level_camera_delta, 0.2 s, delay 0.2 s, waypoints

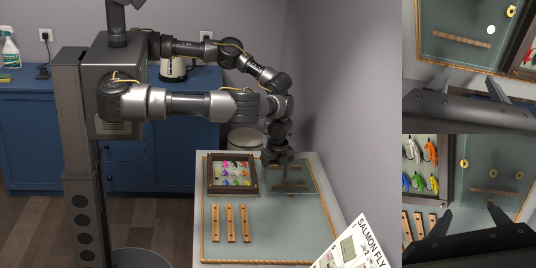R 284 944 1392, 0 100 0, 94 0 34, 80. L 324 959 1637, -1 100 -3, -100 -1 1, 80. Base. Camera 1850, 1 48 88, 100 -1 0

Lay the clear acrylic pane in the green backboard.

R544520465500537500500 L506510501503499498500 B500500500
